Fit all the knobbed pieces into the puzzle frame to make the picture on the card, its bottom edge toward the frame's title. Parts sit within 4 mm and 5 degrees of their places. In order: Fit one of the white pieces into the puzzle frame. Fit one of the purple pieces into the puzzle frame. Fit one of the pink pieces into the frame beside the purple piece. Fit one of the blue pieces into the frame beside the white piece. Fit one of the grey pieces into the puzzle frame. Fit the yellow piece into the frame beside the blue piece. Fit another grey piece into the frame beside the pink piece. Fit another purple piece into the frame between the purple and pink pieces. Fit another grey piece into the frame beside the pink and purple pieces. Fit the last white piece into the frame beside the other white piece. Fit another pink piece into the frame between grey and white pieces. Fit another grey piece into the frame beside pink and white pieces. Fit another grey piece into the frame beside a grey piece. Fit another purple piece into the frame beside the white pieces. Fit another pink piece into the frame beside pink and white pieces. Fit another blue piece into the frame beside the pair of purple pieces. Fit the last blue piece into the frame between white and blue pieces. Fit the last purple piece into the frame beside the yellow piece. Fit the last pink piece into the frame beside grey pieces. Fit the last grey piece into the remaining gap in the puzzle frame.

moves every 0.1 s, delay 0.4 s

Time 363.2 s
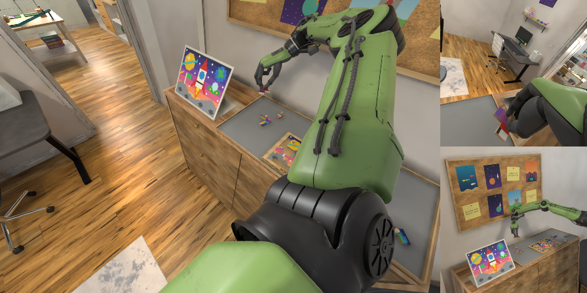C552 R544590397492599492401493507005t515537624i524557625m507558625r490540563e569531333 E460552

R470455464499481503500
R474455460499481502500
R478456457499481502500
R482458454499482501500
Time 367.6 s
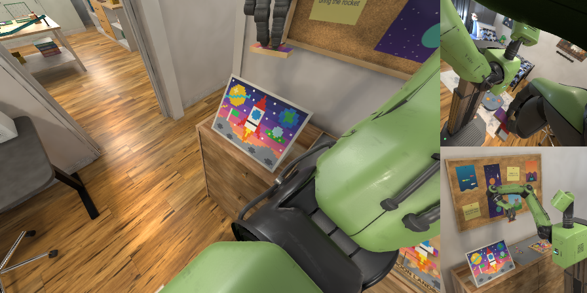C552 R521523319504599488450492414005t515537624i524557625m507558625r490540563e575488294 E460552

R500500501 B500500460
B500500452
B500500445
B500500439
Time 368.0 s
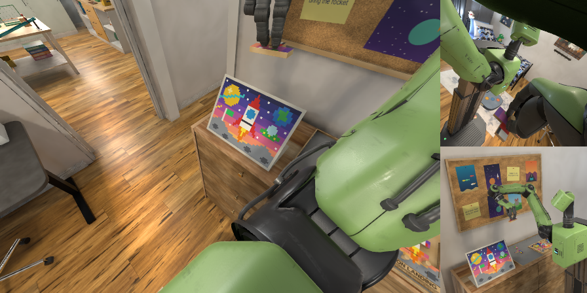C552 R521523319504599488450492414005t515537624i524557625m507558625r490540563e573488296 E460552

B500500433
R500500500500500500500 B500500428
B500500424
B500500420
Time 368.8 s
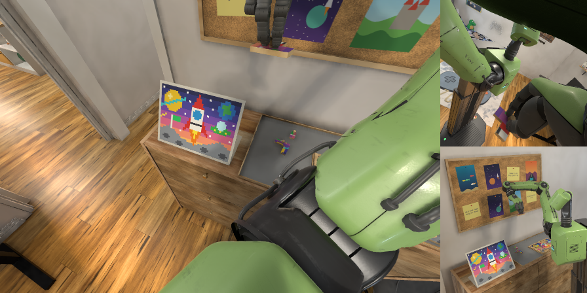C552 R521523319504599488450491414005t515537624i524557625m507558625r490540563e572488296 E460552

B500500419
B500500422
B500500426
B500500430
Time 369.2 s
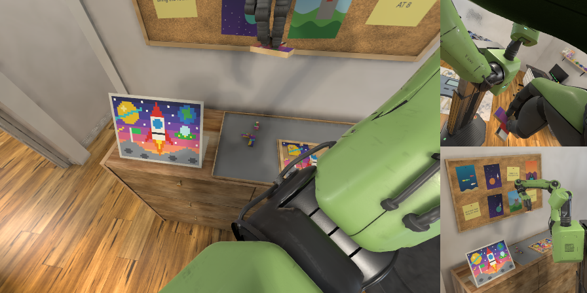C552 R521523319504599488450491414005t515537624i524557625m507558625r490540563e572488297 E460552

B500500436
B500500442
B500500450
B500500458
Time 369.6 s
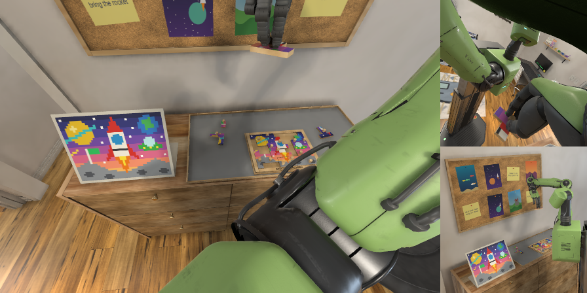C552 R521523319504599488450491414005t515537624i524557625m507558625r490540563e572488296 E460552

B500500466
B500500474
R499500500 B500500483
R498500500 B500500492
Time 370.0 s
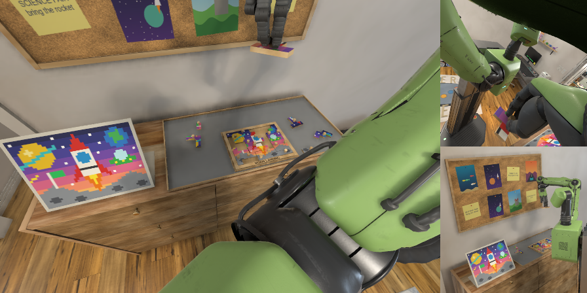C552 R521523319504599488450491414005t515537624i524557625m507558625r490540563e573488296 E460552

hold
R499500500
hold
hold
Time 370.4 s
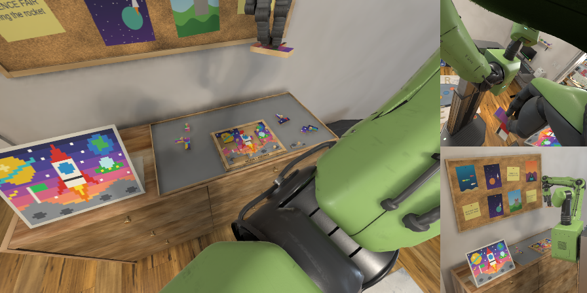C552 R521523319504599488450492414005t515537624i524557625m507558625r490540563e574488295 E460552

R500499500
R500495500e500495500
R499488499e500488500
R499481499e500481500
R499476499e499477499
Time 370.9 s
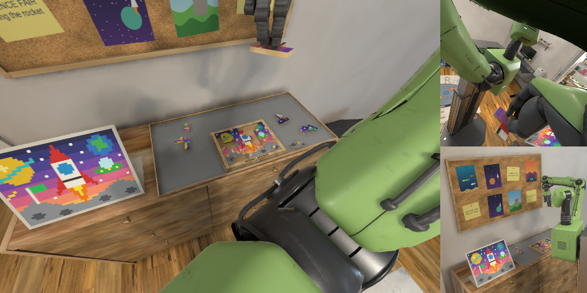C552 R521523319504599488450492414005t515537624i524557625m507558625r490540563e574488295 E460552

R499472500e498475497
R499471500e498475497
R499474499e500477499
R499476499e500478499
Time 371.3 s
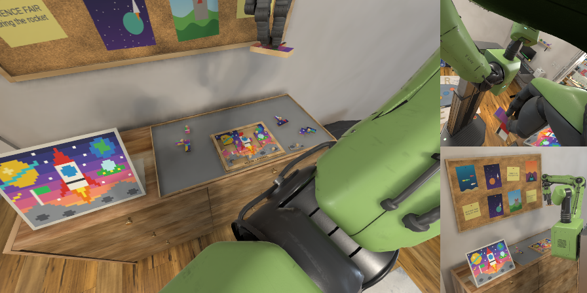C552 R521523319504599488450492414005t515537624i524557625m507558625r490540563e574488294 E460552

R499476500e500477500
R498477500e500478500
R498476499e500477499
R498475499e500477499
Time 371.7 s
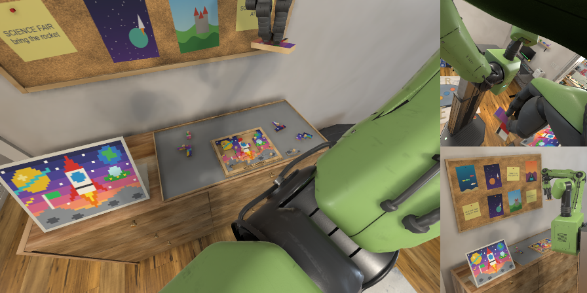C552 R522522319505599489450493414005t515537624i524557625m507558625r490540563e573487294 E460552

R498476499e500478500
R498478499e500478501
R499481500e501480502
R499486500e501485503
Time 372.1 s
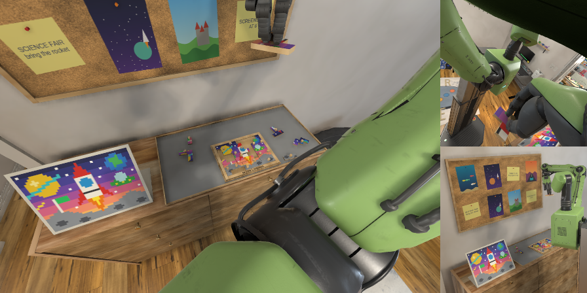C552 R522522319504599489450493414005t515537624i524557625m507558625r490540563e573487294 E460552

hold
hold
hold
hold
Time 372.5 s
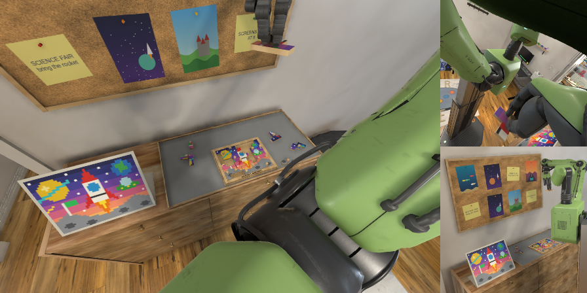C552 R521523319504599489450492414005t515537624i524557625m507558625r490540563e574488294 E460552

hold
R490509506500504500500
R478520514499508501500
R468532522499512501500
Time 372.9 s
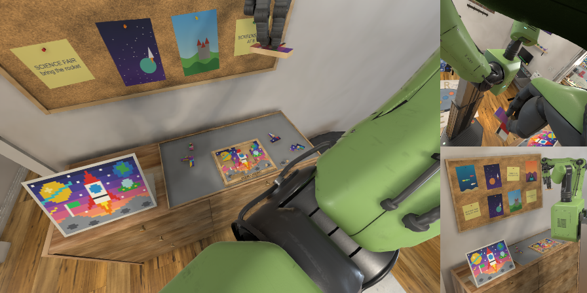C552 R521523319504599488450492414005t515537624i524557625m507558625r490540563e574488295 E460552

R463540526499515501500
R463544527499516501500
R466546526500517502500
R469547526501518502500
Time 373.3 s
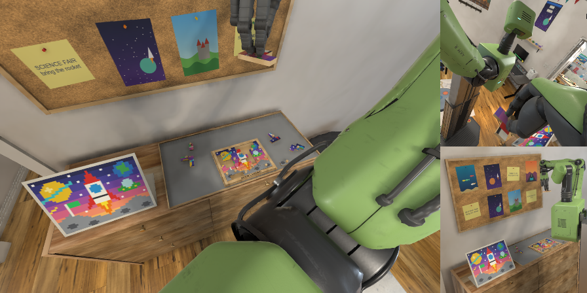C552 R515529323502599487444491418005t515537624i524557625m507558625r490540563e572488298 E460552

R471549526501518502500
R474551526501519502500
R477553526501520501500
R481555525501521501500
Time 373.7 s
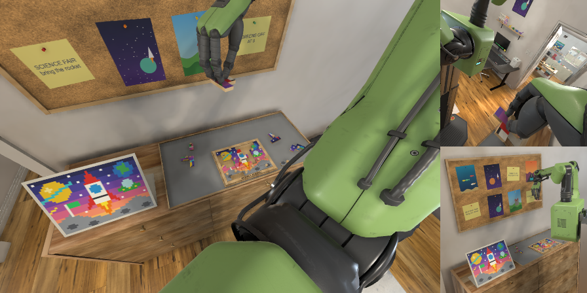C552 R500548334498599485426489434005t515537624i524557625m507558625r490540563e566491307 E460552

R485556524501522502500
R489556523502523503500
R494555521502523502500
R499553519501523502500
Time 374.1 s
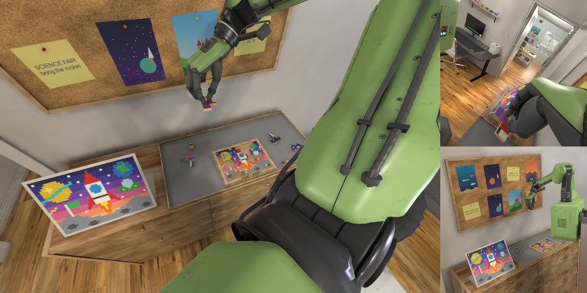C552 R490571345493599487411488457005t515537624i524557625m507558625r490540563e562498318 E460552

R503550517501523502500
R507547514502523502500
R511545512502524502500
R515542510502524502500
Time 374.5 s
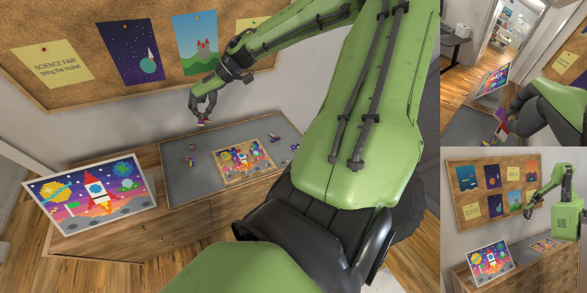C552 R486595354487599491402486488005t515537624i524557625m507558625r490540563e563509326 E460552

R519540508501524502500
R522537506501525502500
R525536505501527502500
R529534503502529502500
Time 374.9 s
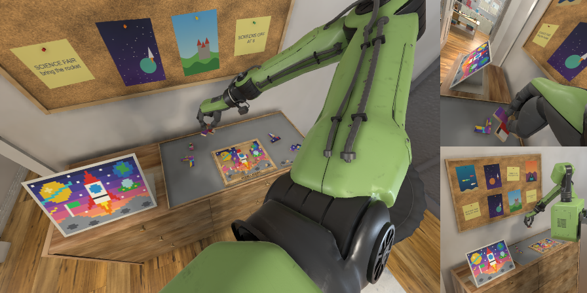C552 R490615360482598498404483522005t515537624i524557625m507558625r490540563e569523330 E460552

R533532501501530502500
R535529499501531502500
R535525499500532501500
R534522499500532501500
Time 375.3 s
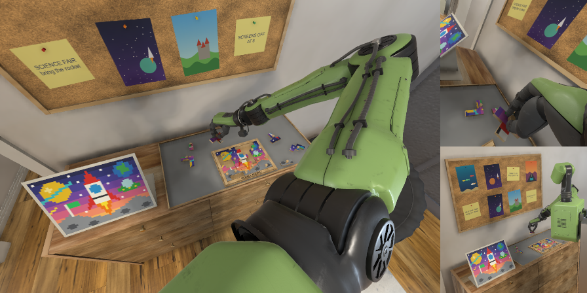C552 R500631363480598507420480556005t515537624i524557625m507558625r490540563e580540328 E460552

R532520499500532502500
R530519498499532502500
R528517498498531501500
R525516499498531500500
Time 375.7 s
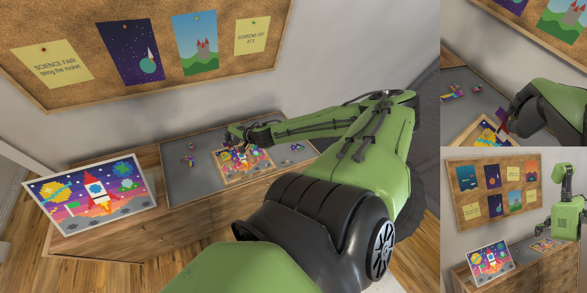C552 R514643364482597516455477586005t515537624i524557625m507558625r490540563e593561317 E460552

R523515501497532500500
R520514501496532500500
R518512502495532500500
R515511503494531500500
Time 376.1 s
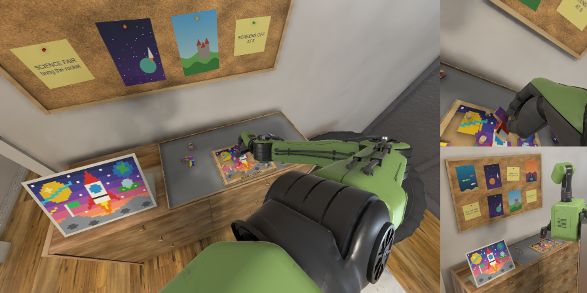C552 R527651363489597521499478598005t515537624i524557625m507558625r490540563e598583302 E460552

R514510503494531500500
R512508502493531499500
R511506502493530499500
R508504501493525499500
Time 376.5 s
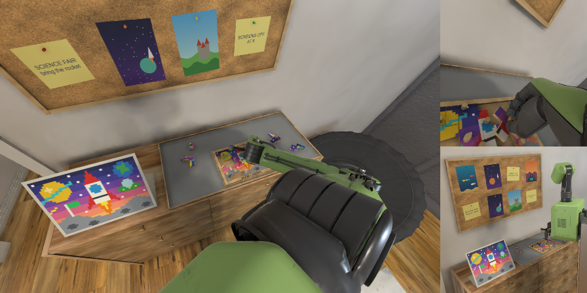C552 R536657363498598517545485588005t515537624i524557625m507558625r490540563e590603293 E460552

R506504500495519499500
R504512499496510500500
R502520500498503502500
R501516500
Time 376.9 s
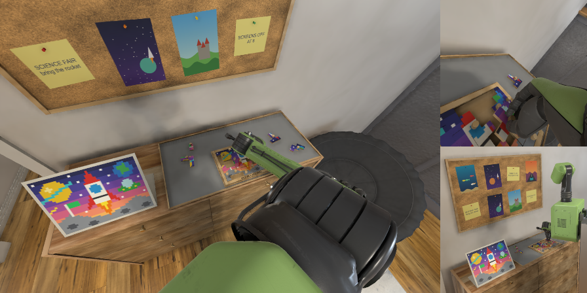C552 R541661364503600507578493562005t515537624i524557625m507558625r490540563e576616294 E460552

hold
R500500500
hold
hold
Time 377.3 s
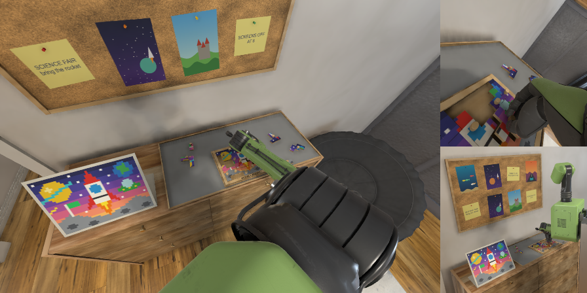C552 R542667363503600501586497551005t515537624i524557625m507558625r490540563e570619295 E460552

R499500500
R498501500499501500500
R498503500
R499505500500500501500
R500505499
R500503498
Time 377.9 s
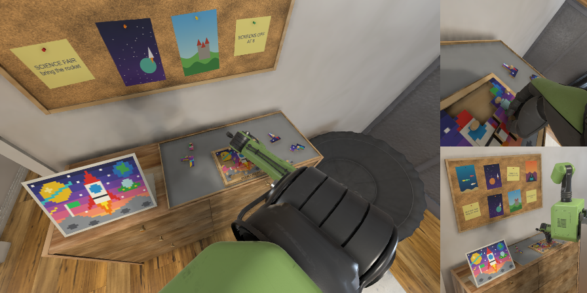C552 R542668363503600502586497551005t515537624i524557625m507558625r490540563e570619295 E460552

R500502499
R500503499
hold
hold
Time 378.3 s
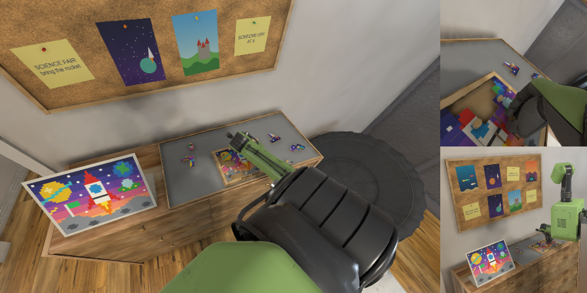C552 R542669363502600501586498551005t515537624i524557625m507558625r490540563e569620295 E460552

hold
R499500500500500500500
Rt500501500r500501499
Ri500499500r500500499
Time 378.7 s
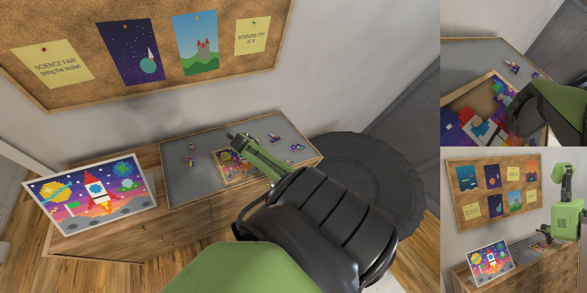C552 R542670363501600501586499551005t515537624i524557625m507558625r490540563e569620294 E460552

R499501500t500499500i500501500m500501500r500499500
Rt500498500i500502500m500502500r500499501
Rt500498500i500502500m500502500
R499500500
Ri500501500m500501500
Rt500499500i500501500
R500497500
